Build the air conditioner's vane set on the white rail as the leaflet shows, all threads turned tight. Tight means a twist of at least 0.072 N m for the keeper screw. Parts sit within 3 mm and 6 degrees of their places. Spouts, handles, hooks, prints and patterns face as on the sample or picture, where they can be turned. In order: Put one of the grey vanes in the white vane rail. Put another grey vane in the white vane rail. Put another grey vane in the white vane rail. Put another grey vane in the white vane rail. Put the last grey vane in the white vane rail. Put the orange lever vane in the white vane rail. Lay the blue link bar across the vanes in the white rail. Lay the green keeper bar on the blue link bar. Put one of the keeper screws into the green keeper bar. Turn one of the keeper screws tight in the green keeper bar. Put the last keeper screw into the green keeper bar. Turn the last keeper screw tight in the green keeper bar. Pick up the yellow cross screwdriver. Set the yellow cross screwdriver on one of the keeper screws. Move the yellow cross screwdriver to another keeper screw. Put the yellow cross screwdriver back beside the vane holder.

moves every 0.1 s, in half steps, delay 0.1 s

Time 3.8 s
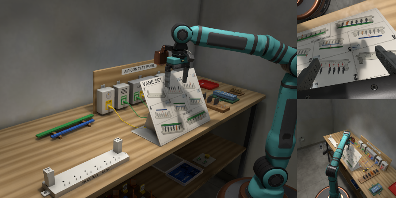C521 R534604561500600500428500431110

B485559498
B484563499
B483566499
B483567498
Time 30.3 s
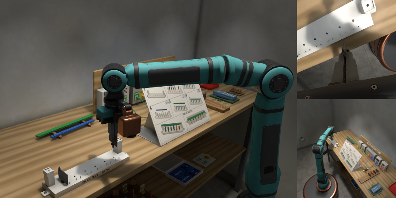C521 R470632475500600500580500560002

R376518427499476502500
R399538442499480501500
R430562460499486501500
R461570477
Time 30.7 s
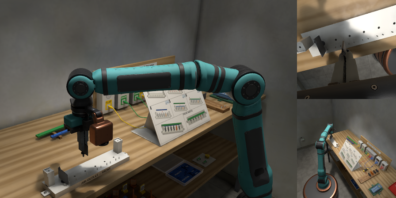C521 R447636462501600500570499572002

R485562490
R496544498
hold
R501508501
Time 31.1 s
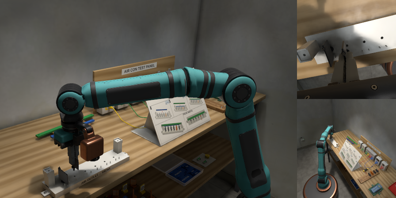C521 R442647459500600500568500574002

hold
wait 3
R506496500
hold
hold
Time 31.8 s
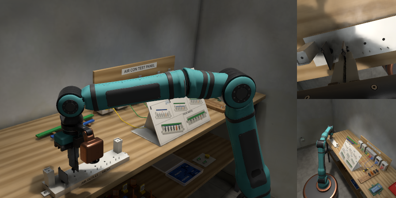C521 R442649459500600500568500574002

hold
R504508502500498500500
R504520502
R504526502
R503526500
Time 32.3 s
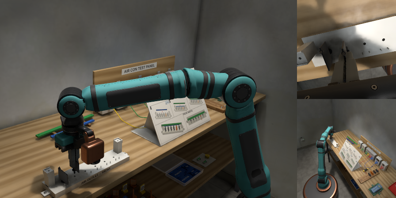C521 R442650459500600500567500574002

R503522500
R503518500
R501512501
hold
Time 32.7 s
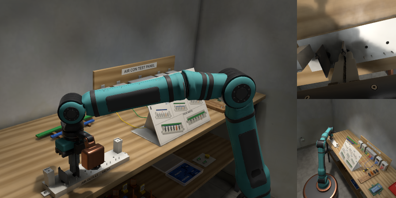C521 R442655459500600500567500574002

hold
hold
R503496500501500501514
hold
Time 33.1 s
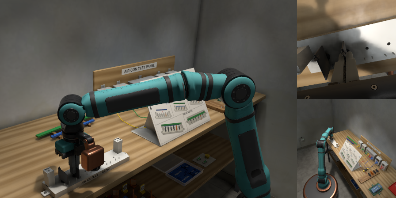C521 R442656459500600499567500574002

hold
R503498500500500500500
hold
hold
hold
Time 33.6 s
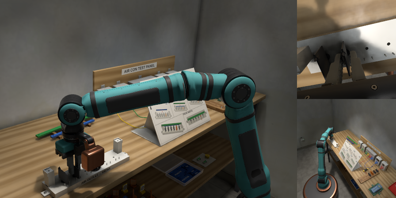C521 R442656459500600500567500574016

R503482500
R503464500
R504432502
R508410503
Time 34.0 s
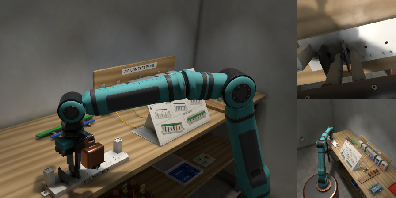C521 R442652459500600500567500574016

R523394517500504500500
R541392533500510500500
R565398560500516500500
R585406579500520500500
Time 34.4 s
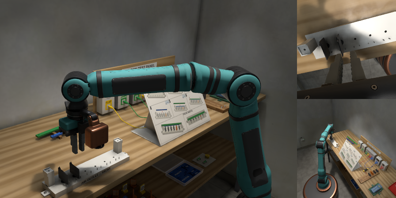C521 R447634463500600500570500572016

R599414591500524500500
R605416593500524500500
R604418593501524498500
R604420594501524498500
